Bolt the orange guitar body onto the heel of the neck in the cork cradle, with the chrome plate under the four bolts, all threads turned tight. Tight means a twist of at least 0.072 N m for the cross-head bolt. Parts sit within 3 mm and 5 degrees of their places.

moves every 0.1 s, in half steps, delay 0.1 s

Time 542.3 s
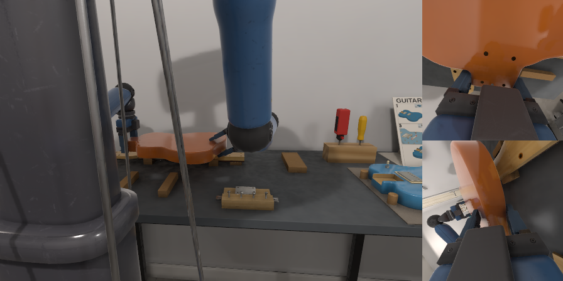C516 R507576484423550540544587476060e526533388 L419580498499600500486499401077e413526420

R546490551 L548490554
R534492540 L538490541
R523494526 L525492526502500498500
R512492513 L515490516
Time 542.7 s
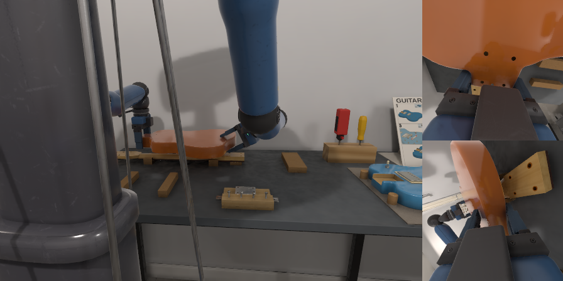C516 R517575495423550540544587476060e532527400 L429580509499600500486499401077e417519430

R503492505
hold
hold
hold
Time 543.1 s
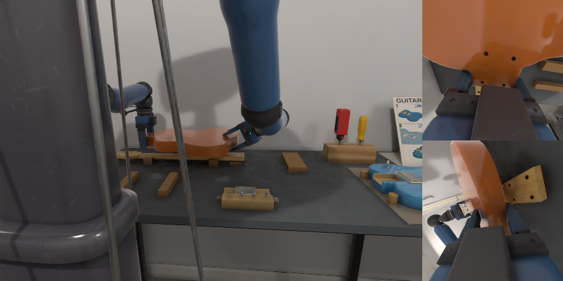C516 R518575497423550541544587476060e532526401 L430580511499600500485500401077e417518431

hold
B500496500
B501488501
B501478502
B502470502
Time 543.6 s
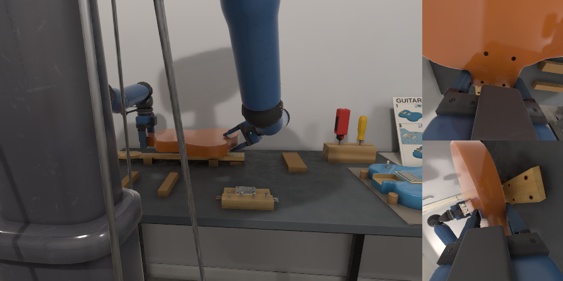C516 R520575497423550540544587476060e537526401 L432580510500600500486500401077e422518431

B502463502
B503456502
L505492497 B503450503
B504445504
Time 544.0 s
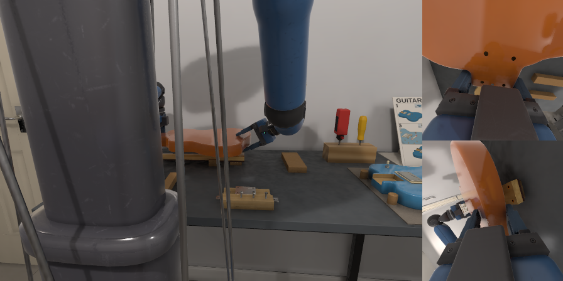C516 R537575496423550540544587477060e555526400 L449580509499600500486500401077e440518429

B504442504
B504439504
B503437504
B504436504
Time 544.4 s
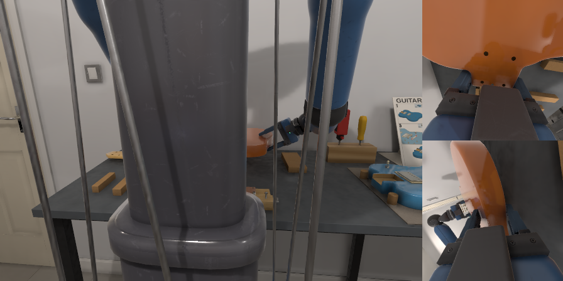C516 R561575495423550539544587477060e581526399 L473580507500600500488500401077e465518427

B504437504
B504439504
B503443504
B503447503
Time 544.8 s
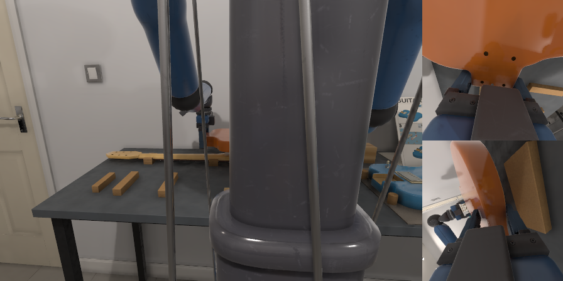C516 R588575494422550538544587478060e608526398 L499580505499600500489500401077e492518425

B503452503
B503458503
B503465503
B502473502
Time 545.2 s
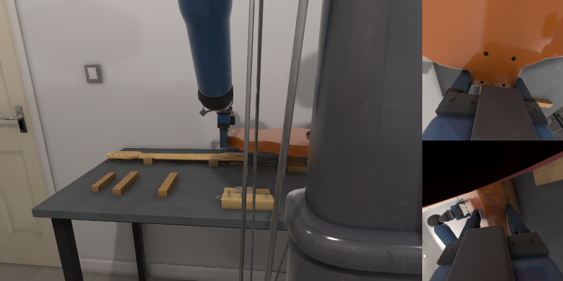C516 R606575493422550537545587478060e626526398 L518580503499600500490500401077e510518424

B501481501
B500490500
hold
hold
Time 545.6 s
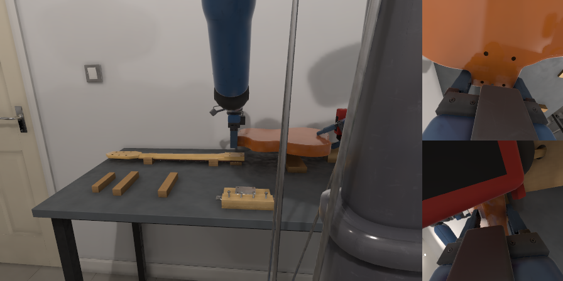C516 R614575493422550537545587478060e632526398 L525580503499600500490500401077e515518423

hold
hold
hold
hold
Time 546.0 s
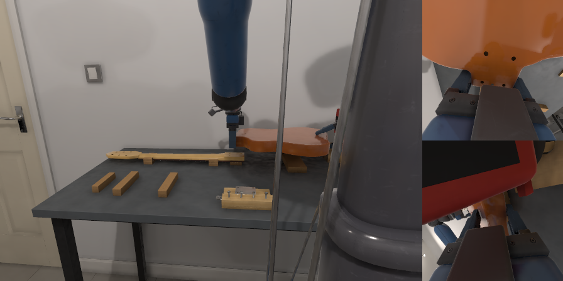C516 R612575493422550537545587478060e631526398 L523580503500600500490500401077e515518423

hold
hold
hold
R495496497 L497494495
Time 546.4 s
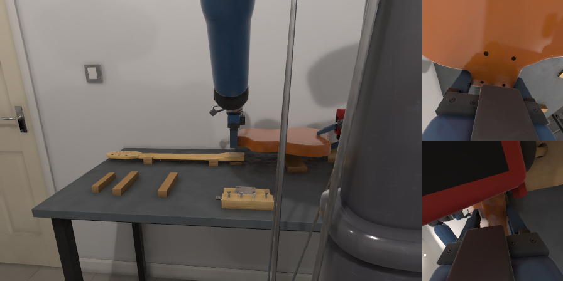C516 R613575493422550537545587478060e631526398 L524580503499600500490500401077e515518423

R495500497 L497498495
R495504495 L497504495
R493508494502502498500 L497508495
R491514494 L493514494
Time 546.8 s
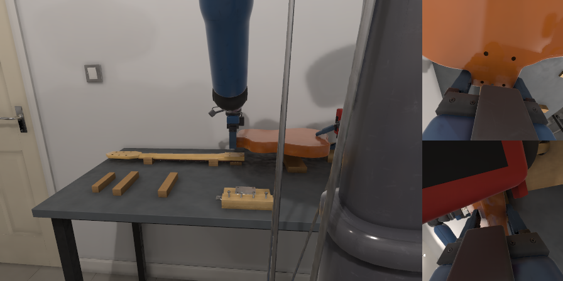C516 R612577493422550537545587478060e631527398 L523582503500600500490500401077e515518423

R490516492 L491516494503500497500
R490516492 L491516494
R491512494 L493512494
R493506494 L497504495
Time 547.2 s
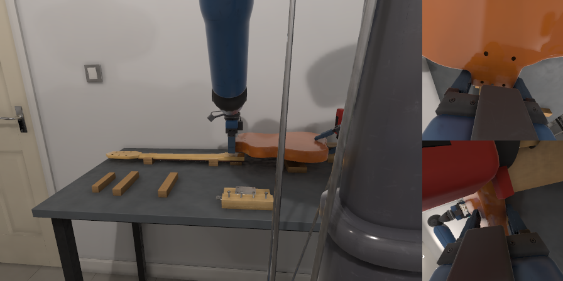C516 R610582492422550538545587478060e631527398 L522587502500600500489500401077e514518423

R495502495 L499500496
R497498495
hold
hold
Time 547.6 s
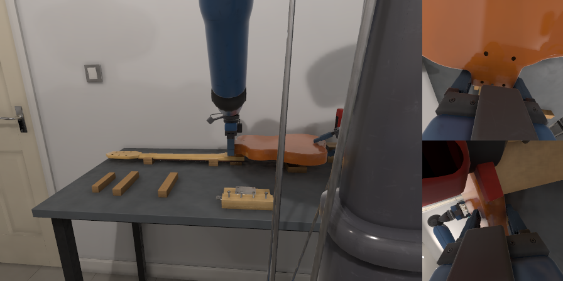C516 R610583492422550538545587478060e630527398 L522588502500600500489500401077e514518423

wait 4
R497496497 L499494496
R493500496 L497498497500500498500
R491506496 L492504498
R488510497500500498500 L490508498
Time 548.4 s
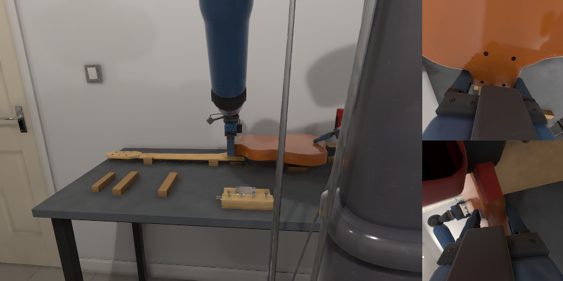C516 R610584492422550538545587478060e630526398 L521589503500600500489500401077e513518423

R490510498 L493508496
R493510496 L497508497
R495512497 L498508498
R497510497 L499508496
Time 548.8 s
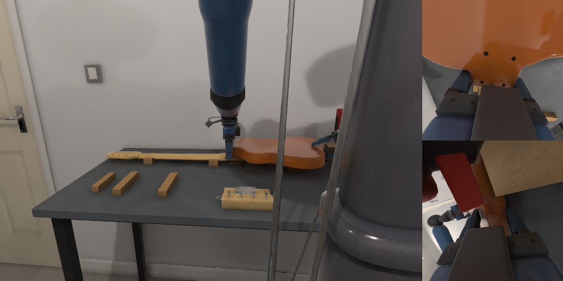C516 R608587492423550538545586477060e630526399 L520592503500600500489500401077e513517424

R497506497 L499504496
R497502497 L499500496
hold
L501494496
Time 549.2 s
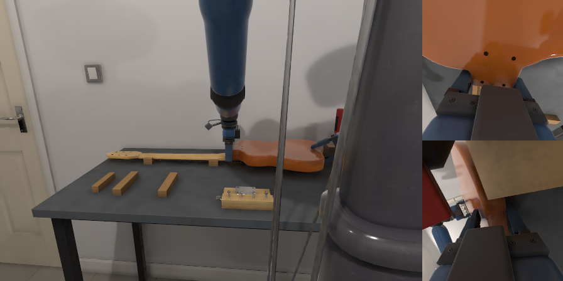C516 R608590492423550538545586478060e630525400 L519595503500600500489500401077e513517425

hold
hold
R497496497 L498492498
R495496497 L497494497
R492496498 L495494497
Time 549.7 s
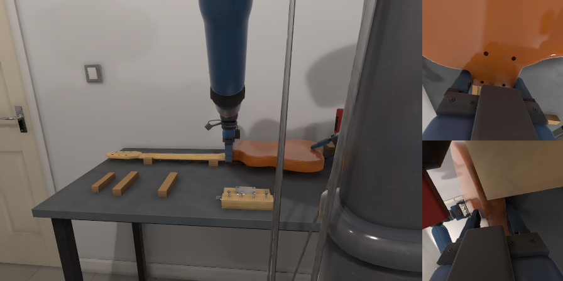C516 R608590492423550538545586478060e630525400 L519595503500600500489500401077e513517425

R490496498 L493494496
L495496497
R495498497
R497498497 L498496498
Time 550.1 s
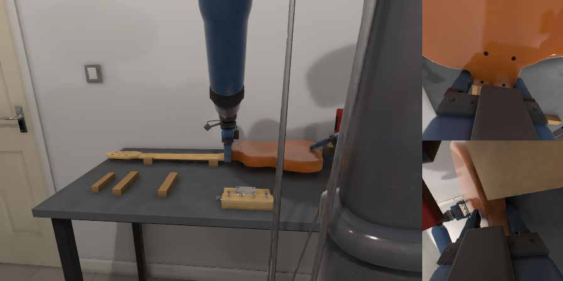C516 R607590492423550538545586478060e630525400 L518595503500600500489500401077e513517425

R497502497500500500521 L498502498500500500517
hold
hold
hold
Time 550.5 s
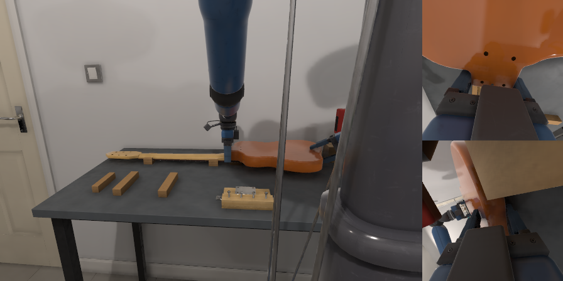C516 R607590492423550539545587478065e630525401 L518595503500600500489500401077e513516426

R497504497
hold
hold
R498504498500500500500
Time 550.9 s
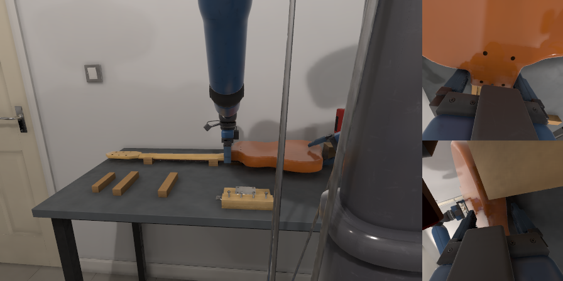C516 R606590492423550539545586478080e630525401 L518595503500600500489500401094e513516426

hold
hold
R501502496 L500494498
R503500495 L500488498
R508494493 L500476500
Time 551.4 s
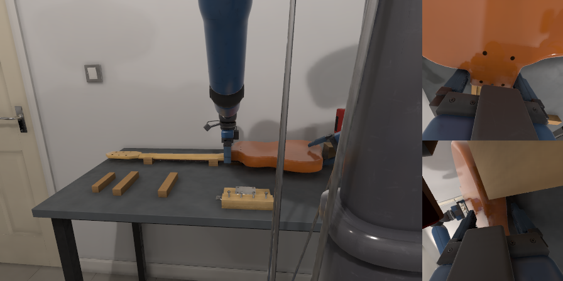C516 R606590492423550539545587478080e630525400 L518595502500600500489500401094e512517425

R514488491 L500468498
R521482488 L502460490504500499500
R528478486 L505458479509500498500
R528474486 L506464462513500497500
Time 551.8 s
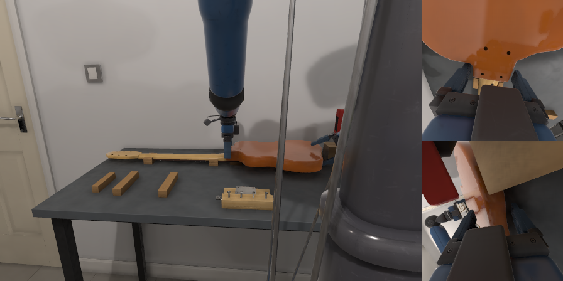C516 R610587490423550539545586478081e631527397 L519587501501600502489502401094e512521419

R523468487 L508472446519500496500
R517456489 L515480415524502495500
R511446486 L521484386526506493493
R506436483 L531492361524508493500
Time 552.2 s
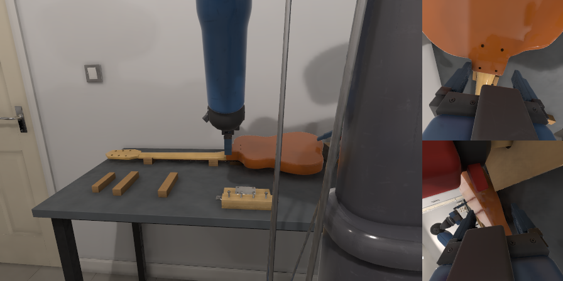C516 R614580490423551538545586477081e631529393 L518581496503597524492524403094e511533396

R503498484 L501488504500500502500 B500500500
L484476582493496505504
hold
hold
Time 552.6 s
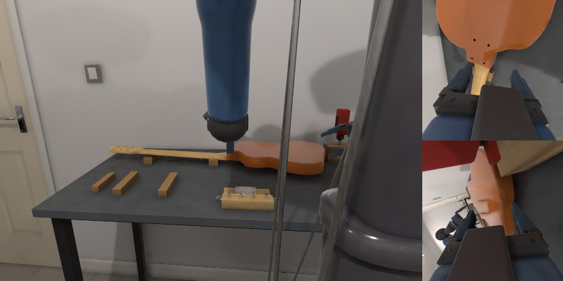C516 R615578485423550539545587479081e631529393 L520577491502596527493527404087e511532398

hold
L500494492
hold
L502494492500500500500
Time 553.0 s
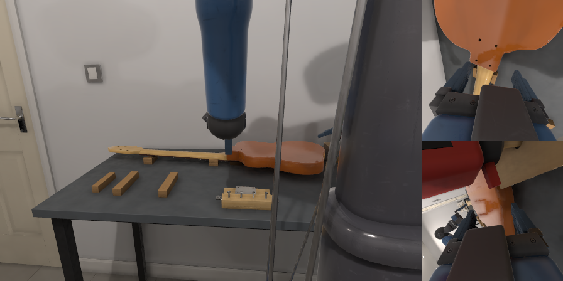C516 R614579488423550539545586478081e631529394 L519579494503597526492526404094e511532399

hold
hold
R500504502
R499504494500502500500
